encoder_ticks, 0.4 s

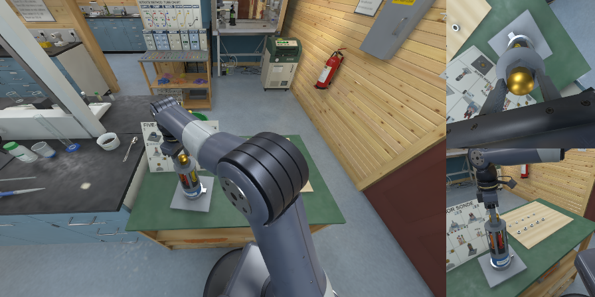R joints -73 42 55 0 84 154, 222 527 303, 0 -1 -100, -99 -15 0, 50. Torso joints 551. Base. Head 33 49. Camera 6 198 774, 56 36 -75, 54 -84 0
1218,2527,2670,2044,3000,3806,50,551,0,0,2048,2421,2600

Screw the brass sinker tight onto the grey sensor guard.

1218,2499,2644,2044,3053,3806,50,551,0,0,2048,2419,2600
